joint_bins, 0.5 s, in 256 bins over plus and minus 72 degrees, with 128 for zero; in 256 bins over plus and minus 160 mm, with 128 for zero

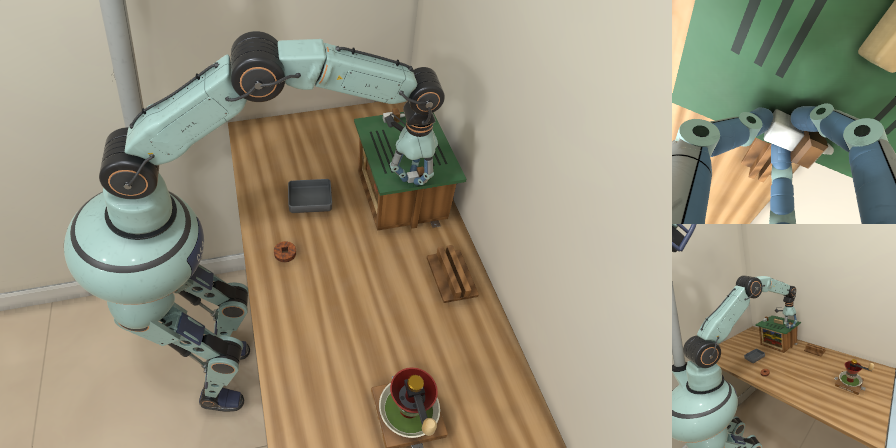R joints -8 40 64 -1 68 -4, 606 81 196, 1 0 -100, 98 20 1, 18, tips 0 -18 147, 15 6 146, -16 7 146. Torso joints 269. Base. Camera 435 -863 1164, -1 63 -77, 100 1 -1

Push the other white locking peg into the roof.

128 127 129 128 128 128 78 128 96 136 145 136 131 111 136 131 128 128 128 128
